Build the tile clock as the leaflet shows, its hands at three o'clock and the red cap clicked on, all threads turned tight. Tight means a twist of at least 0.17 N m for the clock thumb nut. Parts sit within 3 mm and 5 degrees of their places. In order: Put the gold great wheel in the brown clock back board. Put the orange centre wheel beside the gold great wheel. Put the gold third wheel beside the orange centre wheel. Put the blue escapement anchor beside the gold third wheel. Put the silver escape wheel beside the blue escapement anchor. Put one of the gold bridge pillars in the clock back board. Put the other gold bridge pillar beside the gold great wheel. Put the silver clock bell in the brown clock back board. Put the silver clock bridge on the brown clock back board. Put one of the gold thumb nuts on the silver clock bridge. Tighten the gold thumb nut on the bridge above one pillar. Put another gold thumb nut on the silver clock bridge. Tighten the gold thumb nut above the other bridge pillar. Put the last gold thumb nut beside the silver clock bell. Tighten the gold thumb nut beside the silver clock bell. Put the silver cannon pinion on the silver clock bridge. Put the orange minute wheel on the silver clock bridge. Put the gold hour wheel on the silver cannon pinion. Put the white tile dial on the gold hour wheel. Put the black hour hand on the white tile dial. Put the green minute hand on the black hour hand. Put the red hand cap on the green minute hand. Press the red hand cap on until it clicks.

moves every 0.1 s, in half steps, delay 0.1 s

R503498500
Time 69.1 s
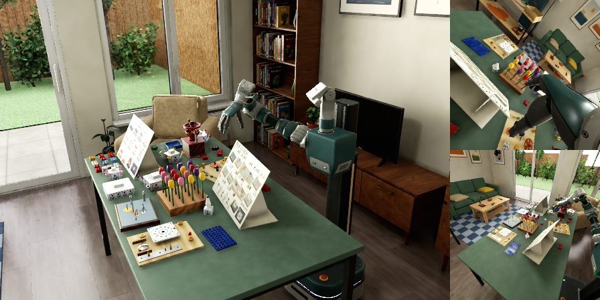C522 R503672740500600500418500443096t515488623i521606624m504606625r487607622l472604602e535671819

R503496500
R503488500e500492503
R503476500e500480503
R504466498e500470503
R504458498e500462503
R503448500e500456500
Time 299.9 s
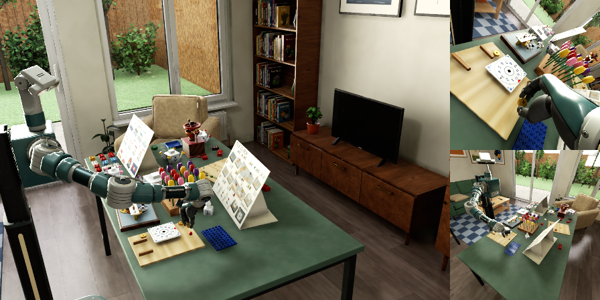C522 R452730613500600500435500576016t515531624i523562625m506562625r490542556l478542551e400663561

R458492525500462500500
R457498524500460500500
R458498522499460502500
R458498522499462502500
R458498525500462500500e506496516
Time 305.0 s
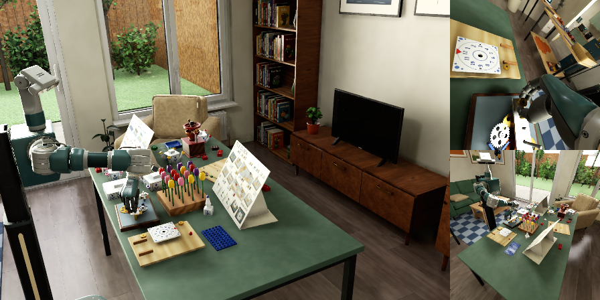C522 R386734652500600500480500402015t515531624i524562625m506562625r490543556l478542551e408655607

hold
hold
R497502500500546500500t501512496m499494498
R497502500500592500500t501514496i499496499m499493498e503518453
R498502499500616500500i499495499
R497502500499618502500e501516425
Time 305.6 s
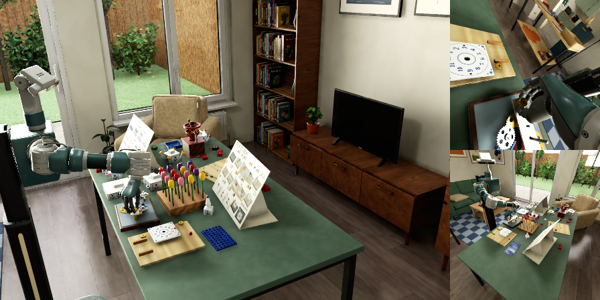C522 R387734652501600500452500412015t515532624i524562625m506562625r490543556l478542551e408657603

R497502500499618502500
R496502502500618500500m500493497e493508405
R496500502500618500500
R496500502502612501500t502510497i499497499m500495498e483502403
R496500502502572501500t501503499i500499499m500498499
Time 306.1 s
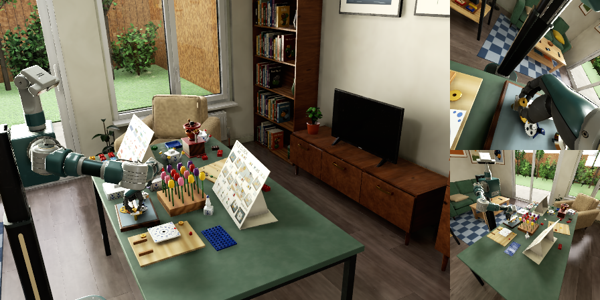C522 R387735651501600500400501497014t514532624i524561625m505561625r490543556l478542551e407660581

R496500502502520501500t500499500i500501500m500501500
R496502502500458500500t500499500i500502500m500501500
R496502502500412500500t500499500i500502500m500502500e515500576
R496502502500390500500t500499500i500502500m500502500
R497498500500384500500e510492597
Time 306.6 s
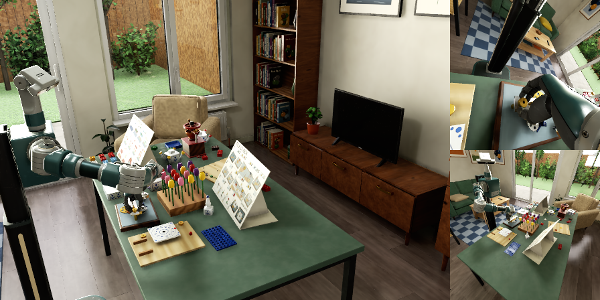C522 R387735651500600500400500497019t514529624i524563625m505563625r490543556l478542551e407660581

R497498498500382500500
R497498498501382498500e501486583
R498500499500384497500
R497498500500392497500t501503500i499499500m501498500r500497510l501497509
R499498502498430499500t501505500i499497500m501496500e497486539
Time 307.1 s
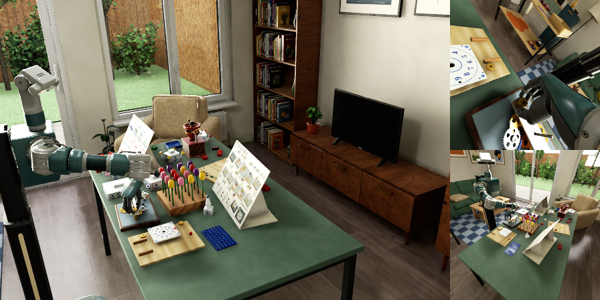C522 R386735651500600501451501413021t514529624i525564625m505564625r490543556l478542551e408657602

R497498500498482499500t501504500
R498500499500544500500t501501500i500501500m500501500
R500500500500590500500t501506499i500499500m500498499l500500499e503516453
R499500502499612502500t501511497i499496499m500496498r500500497l500500497
R497498500499616502500t502514496i499495499m500494498l501500497e501514425
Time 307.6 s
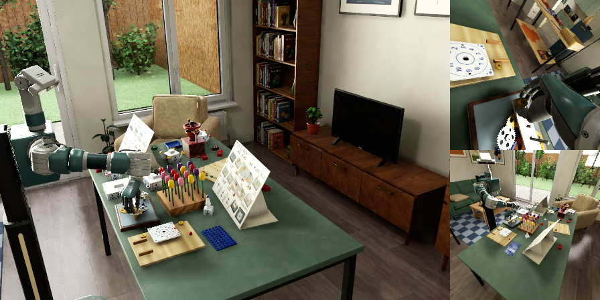C522 R386735651500600500451500413018t515531625i524564625m506562625r490540566l479539560e408657602

R497498500500616500500i499494498r500500497l501501497
R497498500498618499500t503514496i499493498m499493498r500500497l501501497e493508405
R497498500500618500500
R497498500500610500500t502511497i499495499m500495498e483502403
R497498500502570501500t501504499i500499499m501499499r500500501l500500501
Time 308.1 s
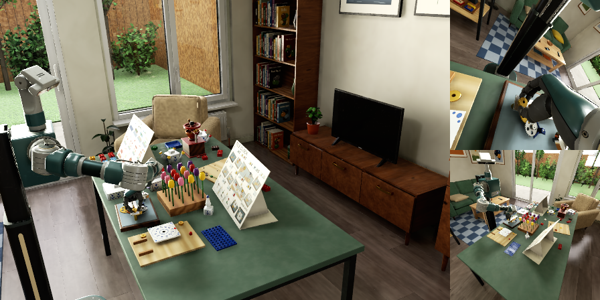C522 R387735652501600500400501498014t514532624i524562625m506560625r490540561l479540555e407660581

R494498501502520501500t500499500i500501500m501501500
R494498501500458500500i500502500m500501500e508500537
R496500502500410500500t501499500i500502500m500502500
R496500502500388500500t501499500i500502500m500503500e516494596
R497500500500384500500i500501500
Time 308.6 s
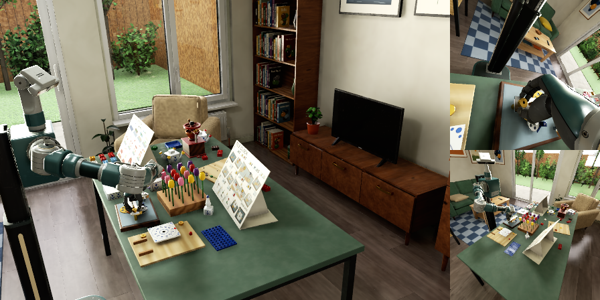C522 R387735651500600500400500497019t514530625i524565625m507563625r490540562l479540556e407660581

R498498499501384498500i500499500m500501500
R496500499501384498500t500499499i500499500r500500501l500500501e501486583
R497500500501382498500t500499500i500500501m500501500r500500502l500500502
R497498500498390499500t501504500i500499500m500497500r500500504l500499504
R497498500498432499500i500495500m500495500
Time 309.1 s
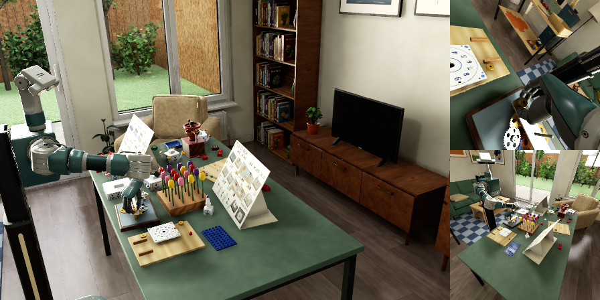C522 R386735652500600501451501413022t514528624i524565625m507565625r490540563l479540557e408657602

R500498500498482499500t501502500i500498500m500499500
R500500500500542500500t500506498i499496499m499499499r500500499l500500499e501504484
R499500502500590500500t501511496i499494498m499497498r500500497l501500497
R497500500498614499500t502514496i499494498m500495498e503516436
R497500500498618499500i499494498r500500497l501501497
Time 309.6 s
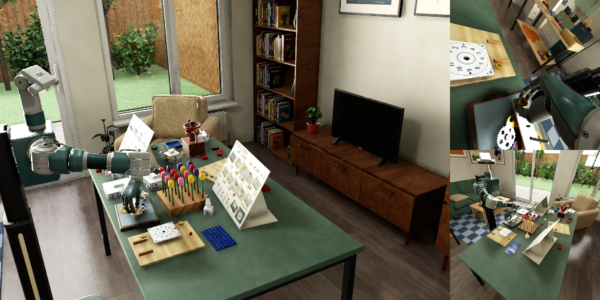C522 R386735652500600500451500413016t514532624i524562625m506562625r490540565l479539558e408658603

R497498500500618500500i499493498m500495498r500500497e497512413
R497498500500618500500t504513496r500500497l500500498
R497498500500618500500r500500497l500500498e488502399
R497498500502610501500t503510498i499495499m500497499
R497498500502570501500t501503500i500498500m500499500r500500501l500501500
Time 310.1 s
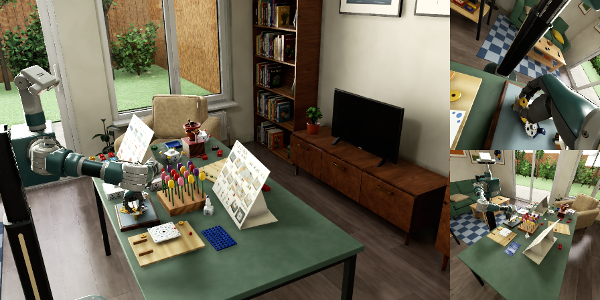C522 R387735652501600499400501498014t514532624i524562625m506561624r490540560l479539554e407660581

R496498499502520501500t499500500i500501500m500501500l500500501
R496500502500458500500t500499500i500501500m500501500e510498538
R496500502500412500500t500499500i500502500m500502500
R496500502500388500500t501499500i500502500m500502500l501500501e515498598
R497498500500384500500m500501500
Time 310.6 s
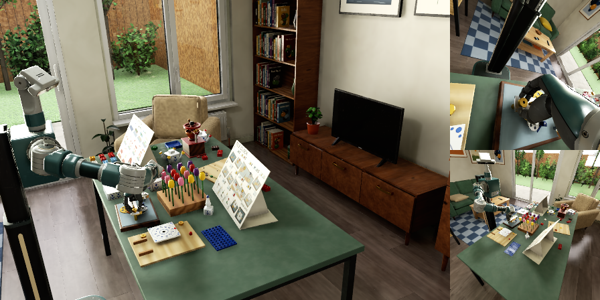C522 R387735651500600500400500498019t513530625i524564626m506563625r490540561l479540555e407660581

R497498500501384498500t500500499e505490591
R496500499501384498500
R497500500501382498500t500499500r500500501l500500501e498484577
R497500500498390499500t501502501i499496500m500498501r500500505l500499504
R497498500498430499500t501501500i499498499m500500501
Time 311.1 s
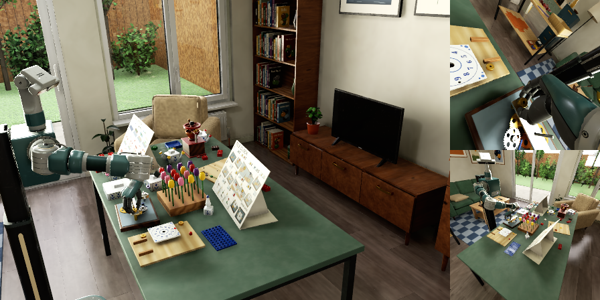C522 R386735652500600501451501413021t514529624i524565626m506564625r490540561l479540556e408658602

R498498499498482499500t502507498i499496499m500497499r500501502l500500501
R500500500500544500500t502512497i499494498m500495498r500500497l500500498e502504480
R499500502500590500500t501510498l501500497
R497498500498614499500t502510498r500500497l501501497
R497498500498618499500t503511496i499494498m499496498r500500497e501514425
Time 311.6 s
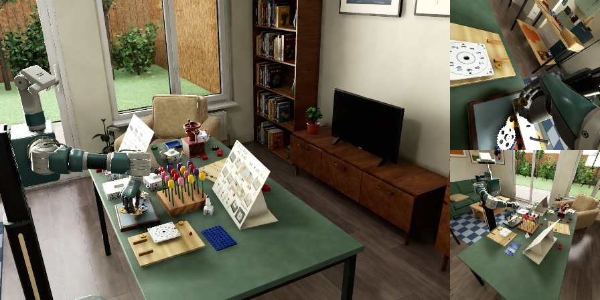C522 R386735652500600500452500412015t514532624i523562625m507562625r491540563l479539557e408658603

R497498500500618500500t503513496i499493498m499495498l500500498
R497498500500618500500r499500497l500500498e493508405
R497498500500618500500l500500498
R497498500502610501500r500501497l500501498e483500403
R497498500502572501500
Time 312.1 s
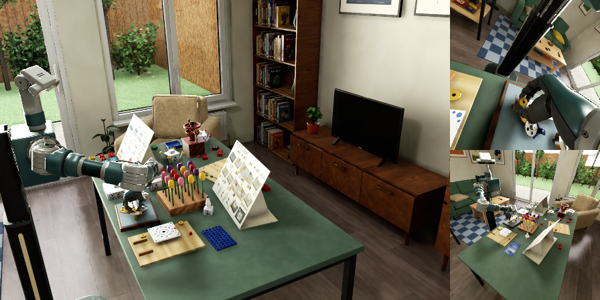C522 R387735652501600499400501497015t514532624i523562625m506561624r490540559l479540553e407661581

R497496500502530501500
R496498502r499501499l500501499
R496498502500502500500
hold
Rr500502499
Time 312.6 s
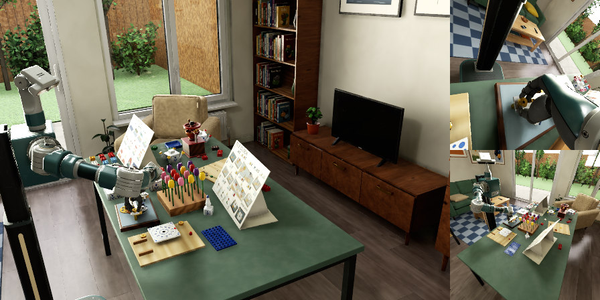C522 R387735652500600500404500529015t514532624i523562625m506561624r490541557l478541552e405660572

Rt502510498i499495499m500497499r500501499
Rt501503499i500498499m500499499r500499500
R497498500500490500500t500499500i500501500m500501500
R497500500500452500500i500502500m500502500
R497500500500412500500t500499500i500502500m500502500e516500579
R496500502500390500500
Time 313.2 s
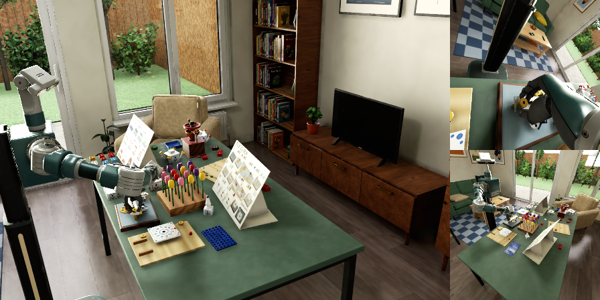C522 R386735651500600500400500507018t514529624i524563625m506562624r490541557l478541551e406661576

R496498502500384500500m500501500e511494600
R497500500500382497500
R498500499500382497500e501486586
R498500499500384500500m500501500r500500502l500499501
R498498499500392500500t501503500i500498500m501499501r500499510l501498508e498476559
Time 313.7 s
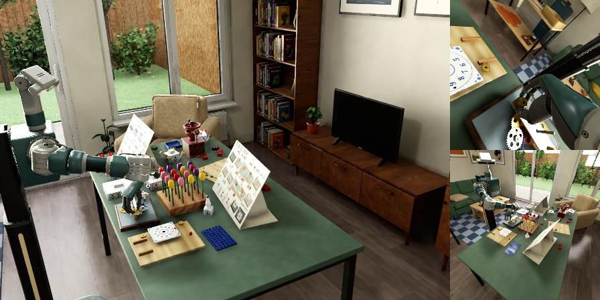C522 R386735652500600500443500418020t514529624i524564625m506563624r490541557l478541551e408659599

R498500499498432499500t501504500i500496500m501497501
R497498500500482497500t501501500i500501500m500501500r500500506
R497500500500542500500t501505499i500499500m500500499r500501501l500500501
R497500500500590500500t501510497i499497499m500498498r500500497l500500498
R500500500498612499500t502514496i499494498m500495498e502522438
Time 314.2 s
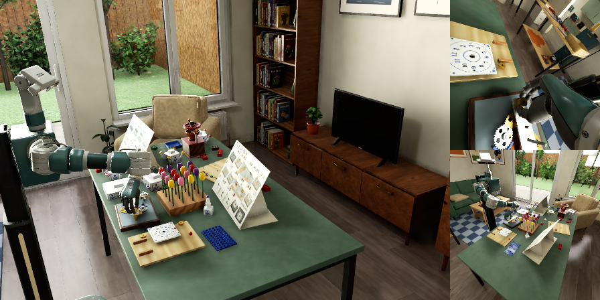C522 R386735652500600501460500408018t514531624i524563625m506563625r490540566l479539559e408657605

R498498499497618500500r500500497l501500497
R498498499499618502500t504513496i499494498m499495498r500500497e497510413
R498498499500618500500m499495499r500500497l501501498
R497498500500618500500m500496499r500500497l500500498e488502399
R496498499500612500500t503510497i499496499m500497499
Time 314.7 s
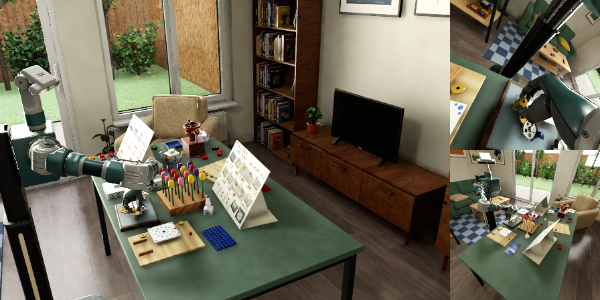C522 R387735652501600500401501487015t513532624i523563625m506561624r490540561l479540555e408661586

R496498499500572503500t501503499i500499499m500499499r500500501l500500501
R496498499500520503500t499500500i500501500m500501500
R496498502500458500500t500499500m500501500e509496536
R496498502501412498500i500502500m500501500
R496500502501390498500i500501500m500501500
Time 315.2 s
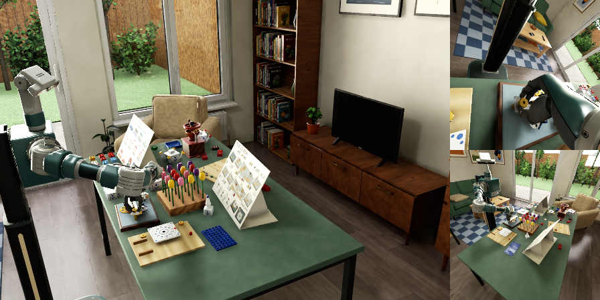C522 R387735651500600500400500507018t512530624i523564625m506563624r490540561l479540555e406661576

R497500500500384500500e510494597
R497500500498382499500i500499500
R497498500498382499500t500501500e502482584
R496500499500384500500
R498498499500392500500t502502501i500500501m500499501r500500505l500499504
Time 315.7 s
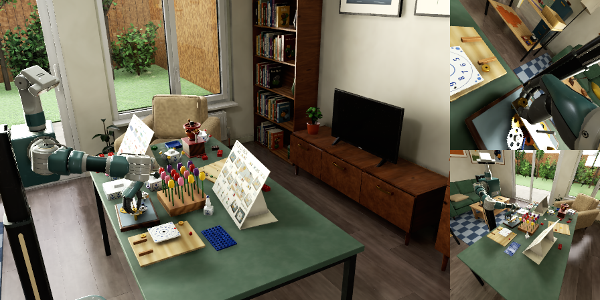C522 R386735652500600500443500418019t513530624i524564625m506563624r490540561l479540555e408659599

R497500500498432499500t502501501i500497501m500497501
R497498500500482497500t501500500i500496501
R497500500500542500500t501506498i500499499m500499499e501504484
R497500500500590500500t501512496i499498498m500498498r500500497l500501498
R499500502500612500500t502516496i499496498m500496498l501500497e502518438
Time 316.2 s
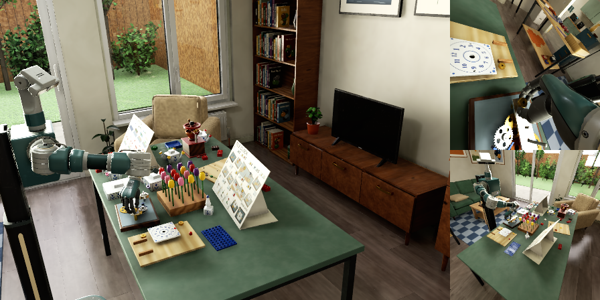C522 R386735652500600500460500408017t514530624i524562625m506562625r490540566l479539559e408658605

R497498500500616500500t502514496i499495498m500495498r500500497l501501497
R496498499499616502500i499494498r500500497l501501498e498508416
R496498499499618502500i499493498m500494498r500500497l501500498
R497498500500618500500t503513496m500495498r500500497l500500498
R496496502500610500500t502510498i499496499m500496499e483502403
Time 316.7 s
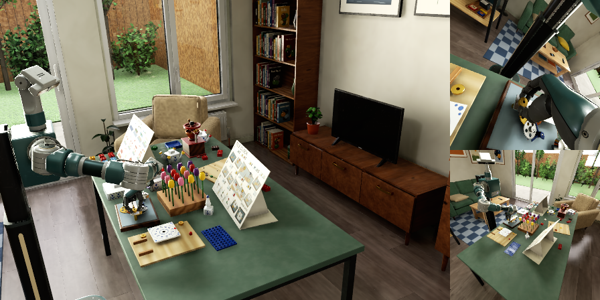C522 R387735652500600500401500488014t514532624i524562625m506561625r490540561l479540555e408661586

R494496501502570501500t501503499i500499499m500499499r500500501l500500501
R496498502502518501500t500499500i500501500m500501500
R496500502500458500500i500502500m500501500
R496500502500412500500t501499500i500503500m500502500e516498579
R496500502500388500500i500502500
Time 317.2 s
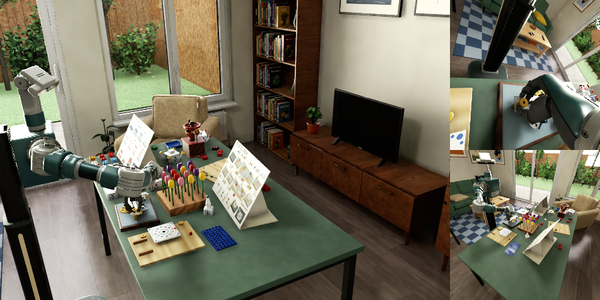C522 R387735651500600500400500508019t514530624i524564625m506563625r490540561l479540555e406661576

R496498502501382498500i500499500
R497500498501382498500e506488589
R498500499501382498500t500499500i500499500m500501500r500500502l500500501
R498498499498384499500
R497498500498392499500t501503500i500499501m500498501r500500504l500499504e497484561
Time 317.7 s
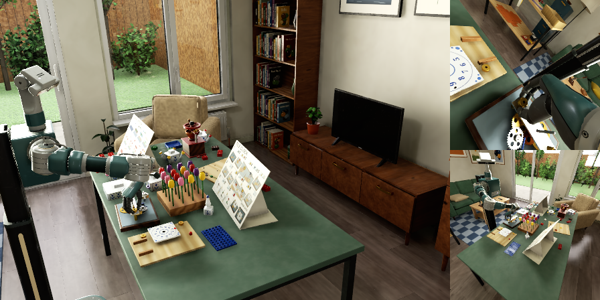C522 R386735652500600501442501418020t514529624i524564625m506564625r490540563l479540556e408659599

R497498500498430499500t501505500i500497501m500496501
R497500500500480500500t501502500i500498500m500499500
R498500499500542500500t501505499i499498499m500499499r500501500
R498500499500590500500t501510497i499496498m500497498r500500497l501500497e502514458
R497500500498612499500t501508498i499497499m500498499
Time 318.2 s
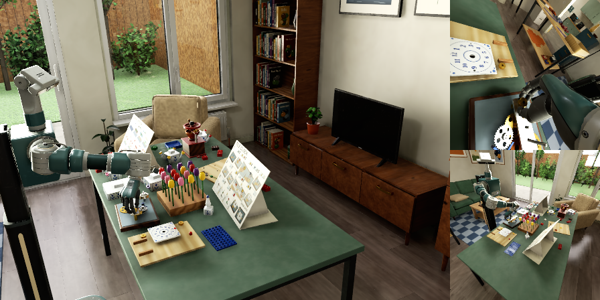C522 R386735652500600500460500408017t514531625i524563625m506562625r490540566l479539560e408658605

R497500500498618499500t502509498i499497499m500498499r500500497
R497498500500618500500t503509497i499496499m500497499r500500497l501500497e497512413
R497498500500618500500t503511497i499495499
R497498500500616500500t503512496i499494498m500496498r500500497l500500498e486506400
R497498500500610503500t502510498i499495499m500497499
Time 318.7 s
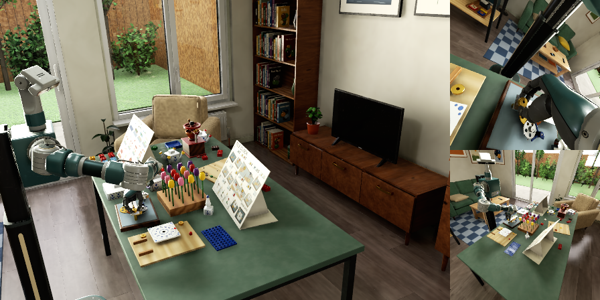C522 R387735652501600500401501487015t513532624i523563625m506561624r491540561l480539555e408661586

R497498500502570501500t501503500i500499500m500499500r500500501e486500436
R494498501502520501500t500499500i500501500m500501500l500500501
R494500501500458500500t501498500i500502500m500501500
R496500502500412500500t501498500i500502500m500502500e517496577
R498500503501388498500m500502500
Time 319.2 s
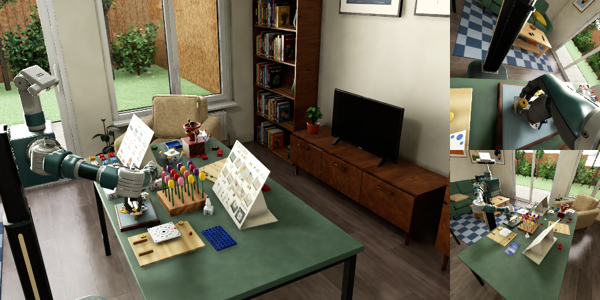C522 R386735651500600500400500508019t513530624i523564625m506562625r491540561l479539555e406662575

R497498500501384498500
R497500498500382500500e505490591
R498500499500382500500t501499500m500501500r500500502l500500502
R499498502500382497500
R497498500500390497500t501504500i500497500m500498501r499501504l500500504e498482559
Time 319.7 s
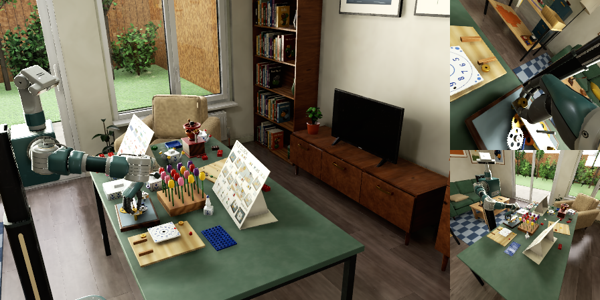C522 R386735652499600501442500418021t514529625i524565625m506564625r491540562l479539556e408660598

R497498500498430499500t501505500i500495500m500496501
R497500500500482500500t501502500i500498500m500499500
R498500499500544500500t501505498i500498499m500500499
R500500500500590500500t501510497i499496498m500498498r500500497l501501498e502514458
R499500502498612499500t502515496i499494498m500495498
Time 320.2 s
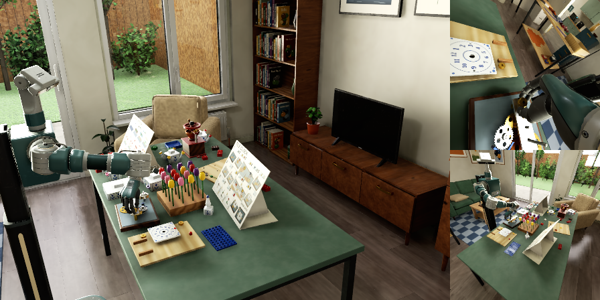C522 R386735652500600500460500408017t514531624i524563625m506563625r490541566l479539559e408658604

R497498500498616499500t503514496r500500497l501500497
R497498500500618500500i499493498m500495498r500500497l500500498e497510413
R496498499499618502500t503513496l500500498
R497498500499618502500r500500497l500500498
R497498500502610501500l501501498e482498400
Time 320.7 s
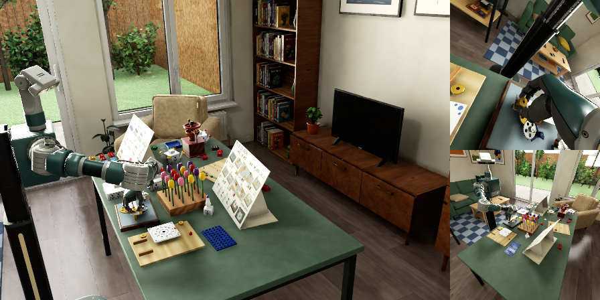C522 R387735652500600499401500487014t513532624i524562625m506561624r490541561l479539555e408661586

R496496499502572501500t504514496r500501497l501501498
hold
R496498502500506500500r500501498l500500498
hold
hold
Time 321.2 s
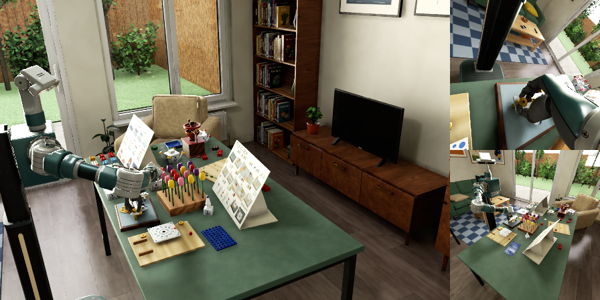C522 R387735652500600500404500529014t514532624i524562625m506561624r490541557l479540552e405661572

Rt503509498i499496499m500498499r500501499l500501499
R494498501500490500500t501503500i500499500m500499500r500501500l500501500
R494498501500452500500t500499500i500501500m500501500r500500501l500500501
R494500501500412500500i500501500r500499501
R496500502500388500500t500499499i500502500m500502500e516496599
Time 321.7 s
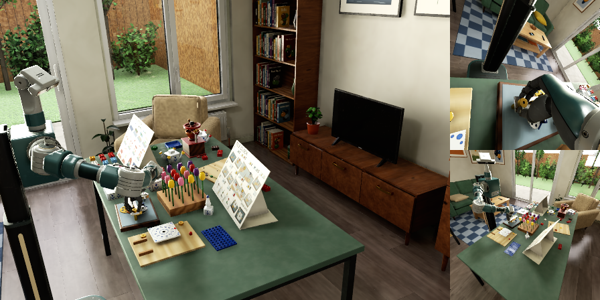C522 R386735651500600500400500508018t514530625i524563625m506562624r490542557l478541552e406661575

R499500502500384500500i500502500m500503500
R499498502501382498500i500501500m500502500
R497500500500382497500m500500499e502486582
R497500500500382497500t500499500m500499500r500500501l500500501
R497498500498392499500t501502500i500498500m500499501r500499508l501498507
